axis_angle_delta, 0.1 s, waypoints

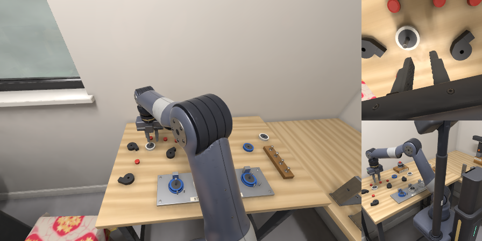R 531 234 84, -1 -1 -100, 0 -100 1, 28. Base. Camera 27 147 584, 78 -7 -62, -9 -100 0

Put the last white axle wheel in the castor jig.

position: 2.3 2.2 -0.7; rotation: 0.77 -0.64 0.04 0.6
base: 0.1 0.0 0.0
